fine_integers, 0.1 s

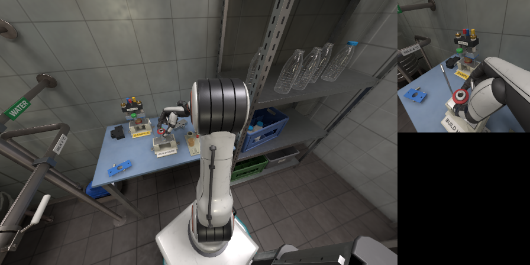R 559 -92 934, -1 67 -74, 100 1 0, 23, tips 21 34 177, 21 93 179, 9 64 89, -14 61 80, -31 59 73. Base. Camera 4 103 1461, 54 -46 -70, -65 -76 0
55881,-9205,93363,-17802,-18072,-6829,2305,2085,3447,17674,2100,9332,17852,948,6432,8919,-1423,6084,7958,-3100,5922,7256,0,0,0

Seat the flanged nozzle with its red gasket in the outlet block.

55890,-9301,93293,-17802,-18066,-6832,835,2264,5401,17199,2362,7409,17335,945,6441,8922,-1476,6065,7955,-3041,5915,7268,2,9,0
